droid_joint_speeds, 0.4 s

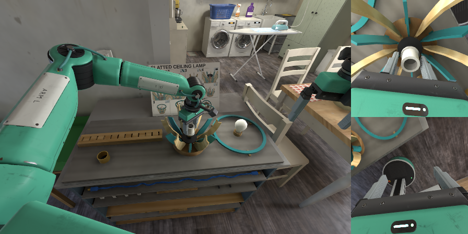R joints 122 56 -101 112 -68 98 -124, 499 -280 338, 0 0 -100, 0 -100 0, 110. L joints 102 22 -112 94 -79 72 124, 595 64 115, -1 0 -100, -83 56 1, 50. Torso joints 666. Base. Head 14 42. Camera 137 19 603, 72 18 -67, 24 -97 0

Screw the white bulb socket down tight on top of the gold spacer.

[0.00, 0.00, 0.00, 0.00, 0.00, 0.00, 0.00, 0.00, 0.02, -0.01, -0.03, 0.00, 0.02, -0.03, 0.86, 0.54, 0.000, 0.000, 0.000, 0.000, 0.00, 0.00]
